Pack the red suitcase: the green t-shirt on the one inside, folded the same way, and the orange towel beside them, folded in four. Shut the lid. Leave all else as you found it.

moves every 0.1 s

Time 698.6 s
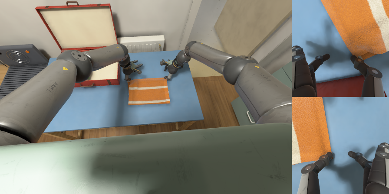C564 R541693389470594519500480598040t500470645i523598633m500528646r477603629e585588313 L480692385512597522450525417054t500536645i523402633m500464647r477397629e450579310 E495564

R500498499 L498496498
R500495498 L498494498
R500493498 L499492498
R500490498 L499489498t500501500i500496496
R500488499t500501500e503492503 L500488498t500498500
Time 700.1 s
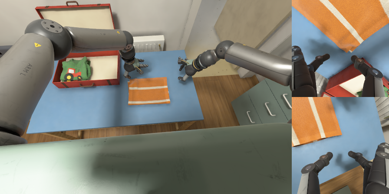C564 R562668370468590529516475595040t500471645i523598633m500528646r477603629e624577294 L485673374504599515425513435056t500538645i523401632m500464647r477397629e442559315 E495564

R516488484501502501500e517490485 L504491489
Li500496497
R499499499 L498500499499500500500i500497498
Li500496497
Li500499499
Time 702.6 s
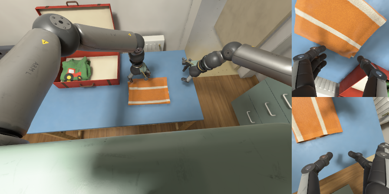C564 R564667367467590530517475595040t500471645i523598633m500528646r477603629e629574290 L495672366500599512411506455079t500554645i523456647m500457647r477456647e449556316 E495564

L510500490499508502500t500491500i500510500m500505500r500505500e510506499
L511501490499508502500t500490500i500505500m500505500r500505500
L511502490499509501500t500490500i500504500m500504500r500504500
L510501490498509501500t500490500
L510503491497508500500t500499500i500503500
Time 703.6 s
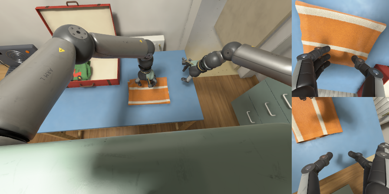C564 R564667368468590530517475595040t500471645i523598633m500528646r477603629e629574290 L506677357502600504402502482054t500538645i523466646m500466646r477466646e457562314 E495564

L506508494498506500500t500498500r500499500
L506507493498506499500
L505506494498505499500e507512496
L503505495499504500500e507513496
L501503497499502500500
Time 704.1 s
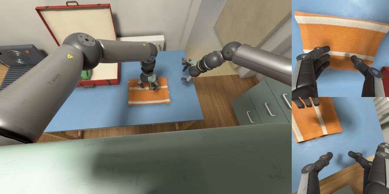C564 R564667367467590530517475595040t500471645i523598633m500528646r477603629e629574290 L509681355502600501400502491055t500537645i523465646m500465646r477465646e461567313 E495564

hold
hold
hold
L500504498
L501509498
L502513498500501500500e512518493
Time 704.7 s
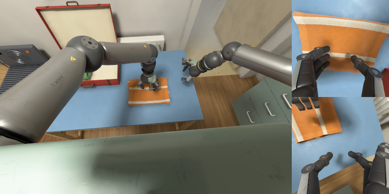C564 R564667368468590530517475595040t500471645i523598633m500528646r477603629e629574290 L509684355502600500400502491055t500537645i523465646m500465646r477465646e462569312 E495564

L501516498
L500517498501501500500
L499516499
L499514499
L499511498500500500500
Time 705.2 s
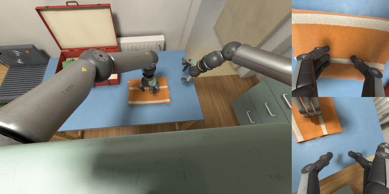C564 R564667368467590530517475595040t500471645i523598633m500528646r477603629e629574290 L510693355502600500400502493055t500537645i523465646m500465646r477465646e468577308 E495564

L499506498
hold
Li500500501m500500501
hold
Lt500498500i500501500m500501500r500502500
Lt500495500i500504500m500505500r500505500
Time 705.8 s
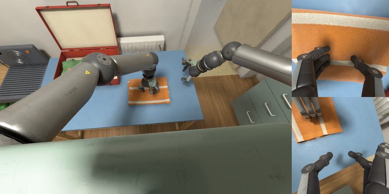C564 R564667368467590530517475595040t500471645i523598633m500528646r477603629e629574290 L510694355502600500400502493054t500537645i523465646m500465647r477465646e469578307 E495564

Li500505500
L498501498t500495500m500505500r500505500
Lt500495500i500505500m500505500r500505500
Lt500495500i500505500m500505500r500505500
Lt500495500m500505500r500505500
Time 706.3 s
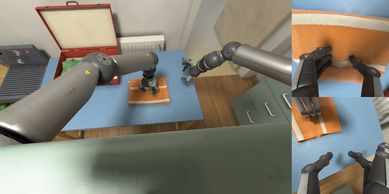C564 R564667368467590530517475595040t500471645i523598633m500528646r477603629e629574290 L510694355502600500400502493043t500532645i523471646m500471647r477471646e469578307 E495564

Lt500495500i500505500m500505500r500505500
Lt500495500i500505500m500505500r500505500
Lt500495500m500505500r500505500
Lt500495500i500505500m500505500r500505500
Lt500495500m500505500r500505500
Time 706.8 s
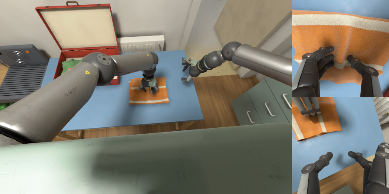C564 R564667368467590530517475595040t500471645i523598633m500528646r477603629e629574290 L510694355502600500400502493034t500528645i523475646m500476647r477476646e469578307 E495564

Lt500495500i500504500m500505500r500505500
Lt500495500i500504500m500505500r500505500
Lt500495500i500504500m500505500r500505500
Lt500495500i500504500m500505500r500505500
Lt500494500i500504500m500505500r500505500
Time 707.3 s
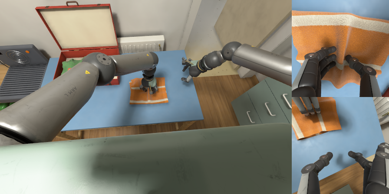C564 R564667368467590530517475595040t500471645i523598633m500528646r477603629e629574290 L510694355502600500400502493022t500522645i523481646m500482647r477482647e469578307 E495564

Lt500494500i500504500m500505500r500505500
Lt500494500i500504500m500506500r500505500
Lt500494500i500504501m500506500r500505500
Lt500498499i500505500m500506499r500506500
Li500505500m500507499r500506500
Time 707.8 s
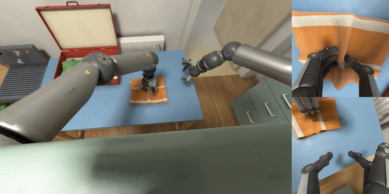C564 R564667368467590530517475595040t500471645i523598633m500528646r477603629e629574290 L510694355502600500400502493016t500519646i523486647m500486648r477487647e469578307 E495564

Li500506500m500507499r500506500
Li500506500m500507499r500507499
Li500506499m500502499r500507499
Lt500498499i500507499r500507499
Li500507499r500507499
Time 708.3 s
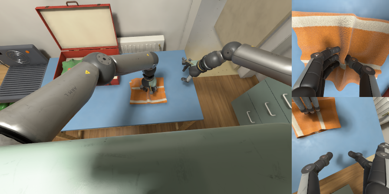C564 R564667368467590530517475595040t500471645i523598633m500528646r477603629e629574290 L510694355503600500400503493015t500521646i523491647m500488647r477492648e469578307 E495564

Lr500505499
Lt500498499i500506499r500502499
Li500506500
Li500502499r500503499
Lt500491498i500504498m500504499r500506498
Lt500485495i500507496m500507497r500509496
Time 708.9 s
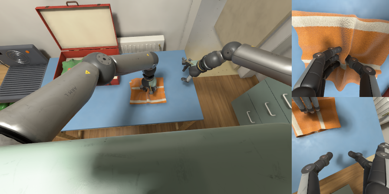C564 R564667368467590530517475595040t500471645i523598633m500528646r477603629e629574290 L510694355502600500400502493014t500521645i523495647m500489647r477494647e469578307 E495564

Lt500481492i500509495m500509496r500511495
Li500509496m500509497r500511496
hold
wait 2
Lt500486494r500508496
L498498498
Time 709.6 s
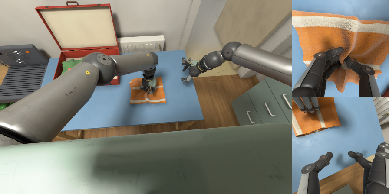C564 R564667368467590530517475595040t500471645i523598633m500528646r477603629e629574290 L510694355502600500400502493009t500516644i523499645m500490646r477498646e469578307 E495564

L498493498
L498488498
L497483498m500509496
L497479498500500501500
L497477498t500487495
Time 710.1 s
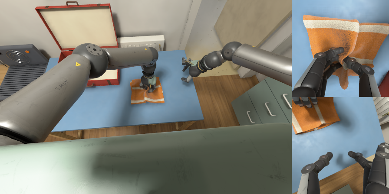C564 R564667368467590530517475595040t500471645i523598633m500528646r477603629e629574290 L509686354501600500400501493008t500515643i523500645m500490647r477500645e464573310 E495564

L497476499
L496475500500499501500
L496474499
L496473499500499501500
L495473500
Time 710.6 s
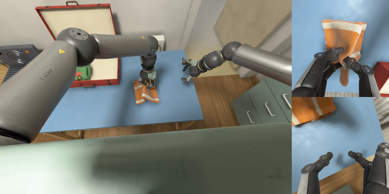C564 R564667368467590530517475595040t500471645i523598633m500528646r477603629e629574290 L508672355500600500400500491008t500515643i523500645m500489647r477500645e458564314 E495564

L494475500m500510496
L493476500
L493477500
L493478501
L493480501
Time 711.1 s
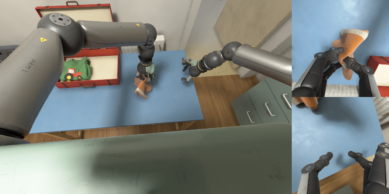C564 R564667368467590530517475595040t500471645i523598633m500528646r477603629e629574290 L505660356500600500400500491008t500515643i523500645m500489647r477500645e452556316 E495564

L493483500
L494485500
L495490499
L496494499
hold
